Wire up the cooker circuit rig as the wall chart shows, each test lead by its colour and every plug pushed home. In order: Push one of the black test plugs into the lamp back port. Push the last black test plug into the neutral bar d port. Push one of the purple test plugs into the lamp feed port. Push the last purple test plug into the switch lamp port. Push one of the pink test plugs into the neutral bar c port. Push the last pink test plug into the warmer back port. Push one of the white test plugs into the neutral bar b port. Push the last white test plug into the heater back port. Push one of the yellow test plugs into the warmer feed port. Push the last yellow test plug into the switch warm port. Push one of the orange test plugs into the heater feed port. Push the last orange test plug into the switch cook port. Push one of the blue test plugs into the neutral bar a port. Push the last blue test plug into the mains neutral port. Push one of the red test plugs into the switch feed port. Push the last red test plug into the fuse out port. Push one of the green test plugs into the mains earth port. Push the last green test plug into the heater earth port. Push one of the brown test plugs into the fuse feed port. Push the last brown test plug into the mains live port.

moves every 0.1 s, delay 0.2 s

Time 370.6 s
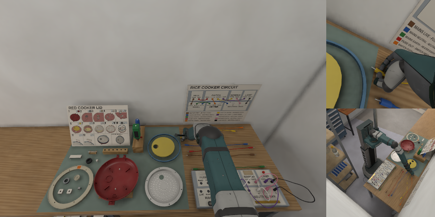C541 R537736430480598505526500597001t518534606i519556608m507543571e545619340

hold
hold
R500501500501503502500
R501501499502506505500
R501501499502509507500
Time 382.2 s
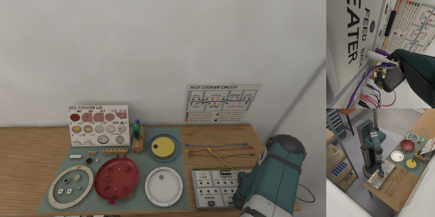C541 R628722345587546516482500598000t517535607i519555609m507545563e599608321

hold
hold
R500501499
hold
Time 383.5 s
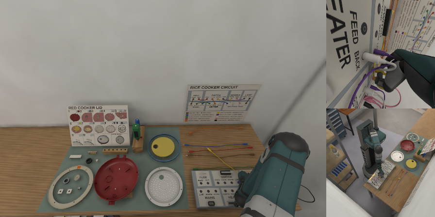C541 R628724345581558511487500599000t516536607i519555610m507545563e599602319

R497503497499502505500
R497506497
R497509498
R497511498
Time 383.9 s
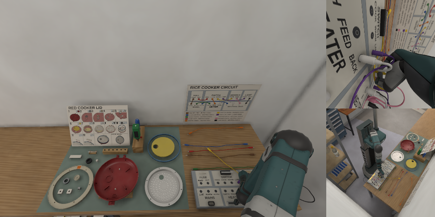C541 R627725344577563508490499599000t515536607i518556610m507545563e599601319

R498510498
R499509498
R499507498
R499505498
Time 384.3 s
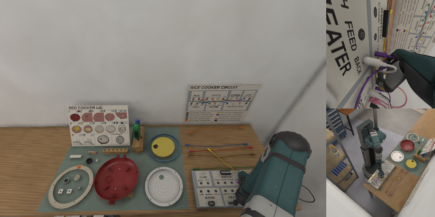C541 R627726345577563509490499599000t514536606i518556610m507545563e599602320

R499503499
R499502499499500501500
R499501499
R499500499
hold
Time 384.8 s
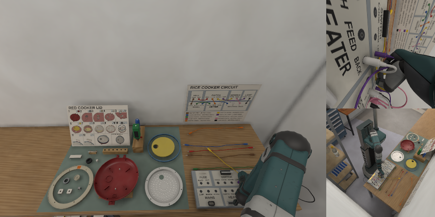C541 R627726345576564508490500599000t514536606i518556610m507545563e599602319

hold
R499500499
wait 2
R499499499
R499497499
R499495499
R499494499
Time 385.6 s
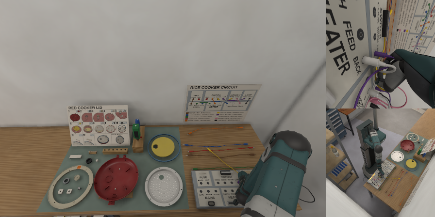C541 R627726344576564508490500599000t515536607i518556610m507545563e598601319

R499493499
R499490499
R499485499
R498481499
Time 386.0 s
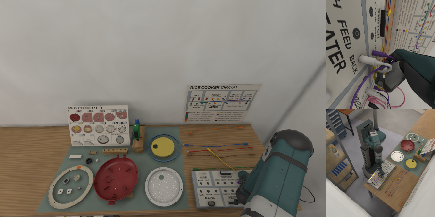C541 R627724344577564508490500599000t516536607i518556610m507545563e598599319

R500482500t504519488i505480485
R500485500
R501491500
hold
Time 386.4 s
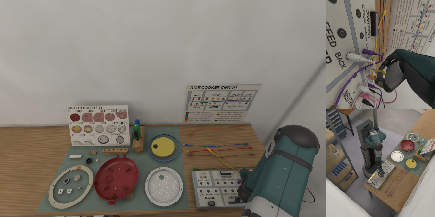C541 R627717344576564508490500599000t516536607i518556610m507545563e597592317

hold
hold
hold
R500503504501498497500
R500506508501496494500
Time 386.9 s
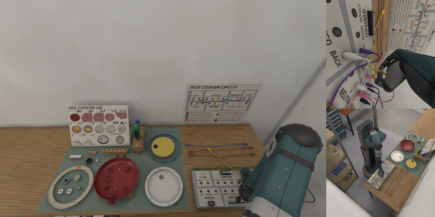C541 R627716344576564508490500599000t516536607i518556610m507545563e597591317

R499509509501495492500
R499509509501495491500
R499510506501497494500
R500511503
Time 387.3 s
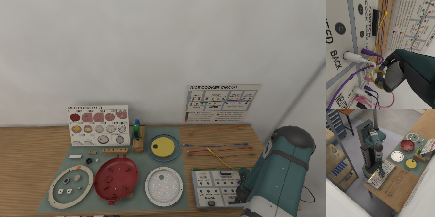C541 R627719348582556514484500599000t516536607i518556610m507545563e597598320

R500510499
R500506496
R500503493500501500500
R500501492
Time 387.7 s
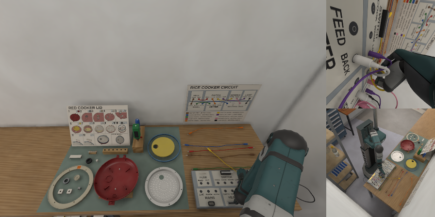C541 R627722348583554514483500599000t516536607i518556610m507545563e597603321

R500500492500501500500
R500500492500501500500
R501500491500502500500
R501500491
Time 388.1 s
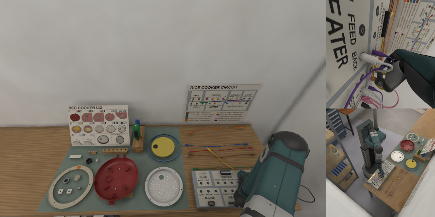C541 R627723344583554513484500599000t516536607i518556610m507545563e598603320

R501500491500502500500
R501500491
R500499493
R500498497
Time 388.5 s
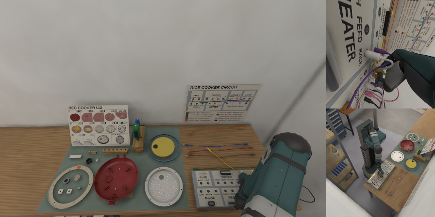C541 R627723341583554511487500599000t516536607i518556610m507545563e600603319

R500497505
R501497511500498500500
R501499513
R501501511
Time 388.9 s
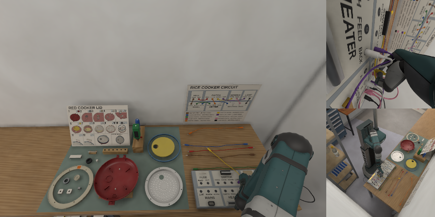C541 R627722342583554512486500599000t516536607i518556610m507545563e599602319

R500503506500499500500
R500503502
R499503500
hold
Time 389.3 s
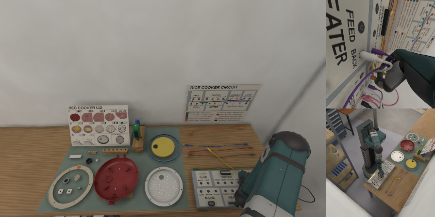C541 R628723345583554513485500599000t516536607i518556610m507545563e599603320

R498501499
R498501499t504520487i505479484
R498501499
R498501498
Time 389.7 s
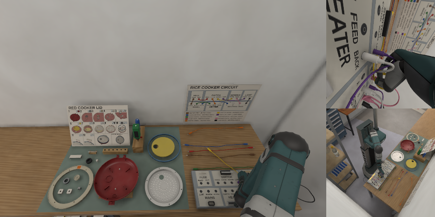C541 R627723344583554513484500599000t516536607i518556610m507545563e599604320

hold
R498501498t504521486i505478483
R498502498t505522485i506477482
R499503499
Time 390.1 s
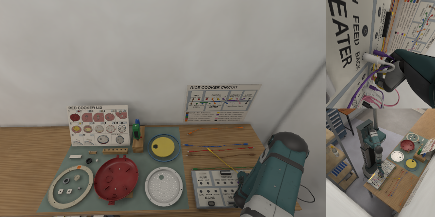C541 R627723344583554513484500599000t516536607i518556610m507545563e598604320

R500503499
R500503500
R500502500
hold
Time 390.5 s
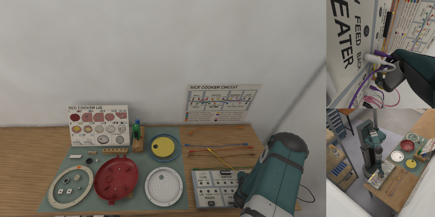C541 R627724345583554513484500599000t516536607i518555610m507545563e599605320

hold
hold
hold
R500492499
R500483500
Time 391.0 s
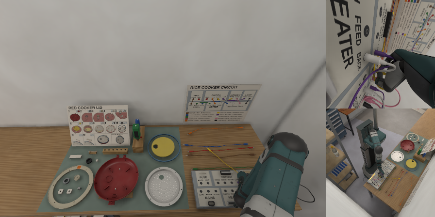C541 R627724345583554513484500599000t516536607i518556610m507545563e599604320

R500474500
R500472499
R501475499
R501482500
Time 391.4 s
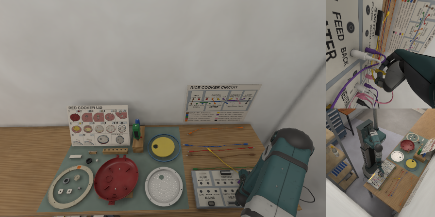C541 R627715345583554513484500599000t516536607i518555610m507545563e597595318

R501491500
R500497500
hold
hold
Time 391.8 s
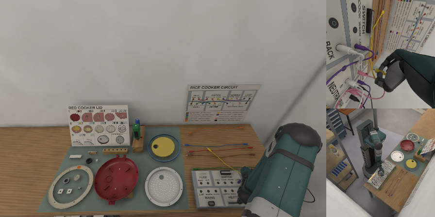C541 R627710344583554513484500599000t516536607i518555610m507545563e596590317

hold
hold
R498490498500501503500
R494478497499502506500
R488468495499502508500
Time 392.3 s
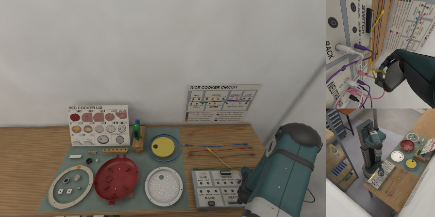C541 R627710344583554513485500599000t516536607i518555610m507545563e596588316

R483465493499501508500
R477470492499499505500
R473478491499497503500
R477487493500497501500
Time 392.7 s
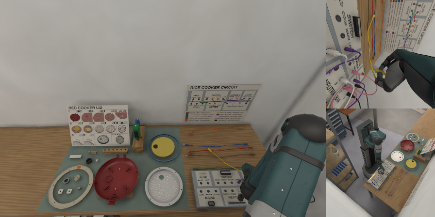C541 R621697342577563511486500599000t516536607i518555610m507545563e588571310

R484492496500497500500
R492497498
hold
hold
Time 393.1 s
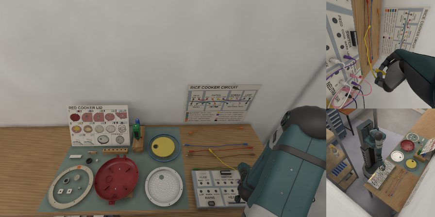C541 R613692340576564514482500598000t516536607i518555610m507545563e584567309

hold
hold
hold
hold
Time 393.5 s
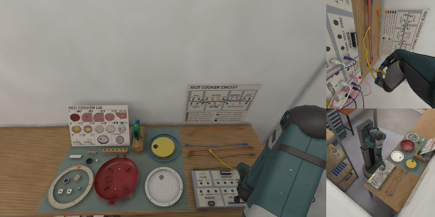C541 R612692340576564514482500598000t516536607i518555610m507545563e584567309

hold
hold
hold
hold
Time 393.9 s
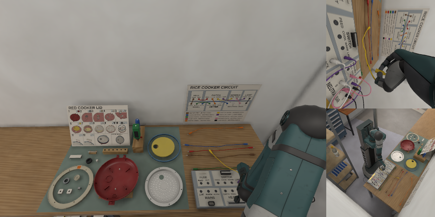C541 R612692340576564514482500598000t516536607i518555610m507545563e584567309

hold
hold
hold
R502500501
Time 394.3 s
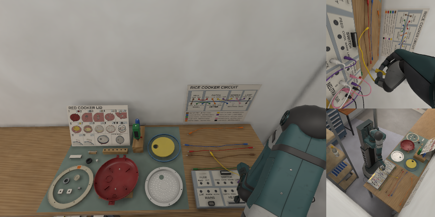C541 R612692340576564514482500598000t516536607i518555610m507545563e584567309

R510504504500501498500
R519509508501501496500
R528514512501501493500
R533517514502501492500
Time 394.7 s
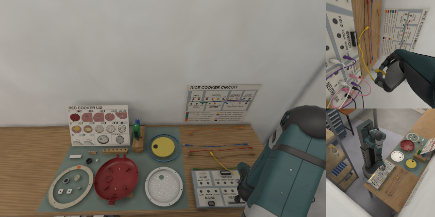C541 R615693341577563514483500598000t516536607i518555610m507545563e586569310

R530523512502501492500
R522529508501501494500
R511532504
R502532500500500499500
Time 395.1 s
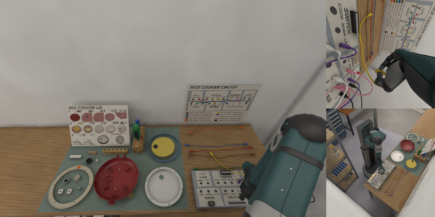C541 R627701346583554514484500599000t516536607i518555610m507545563e594583314

R498526498
R498518498
R499509499
R499503500
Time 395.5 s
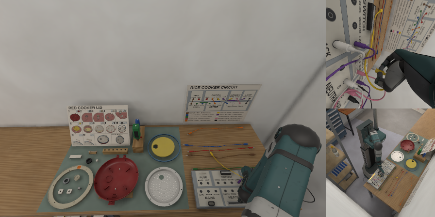C541 R629713346584552513484500599000t516536607i518555610m507545563e597594318

hold
hold
hold
R492502495500499500500
